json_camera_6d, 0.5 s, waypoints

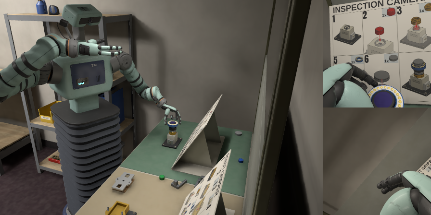R -182 -226 924, 69 -31 65, 71 46 -53, 81, tips 13 -10 103, 18 89 104, 3 90 105. L 63 85 1412, 7 97 -25, -99 4 -10, 46, tips 13 1 105, 13 -78 106, 6 -36 58. Base. Camera 1589, 0 -92 -38
{"right": {"position": [-0.182, -0.226, 0.924], "rotation": [0.133, -0.828, -0.544, 0.709, 0.464, -0.532], "gripper": 0.081, "thumb": [0.013, -0.010, 0.103], "index": [0.018, 0.089, 0.104], "middle": [0.003, 0.090, 0.105]}, "left": {"position": [0.063, 0.085, 1.412], "rotation": [0.089, -0.252, -0.964, -0.994, 0.044, -0.103], "gripper": 0.046, "thumb": [0.013, 0.001, 0.105], "index": [0.013, -0.078, 0.106], "middle": [0.006, -0.036, 0.058]}, "base": [0.000, 0.000, 0.000]}

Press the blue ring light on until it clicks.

{"right": {"position": [-0.182, -0.226, 0.924], "rotation": [0.133, -0.828, -0.544, 0.709, 0.463, -0.532], "gripper": 0.081, "thumb": [0.013, -0.010, 0.103], "index": [0.018, 0.089, 0.104], "middle": [0.003, 0.090, 0.105]}, "left": {"position": [0.061, 0.071, 1.406], "rotation": [0.089, -0.252, -0.964, -0.994, 0.044, -0.103], "gripper": 0.037, "thumb": [0.013, -0.008, 0.105], "index": [0.013, -0.069, 0.106], "middle": [0.006, -0.036, 0.062]}, "base": [0.000, 0.000, 0.000]}
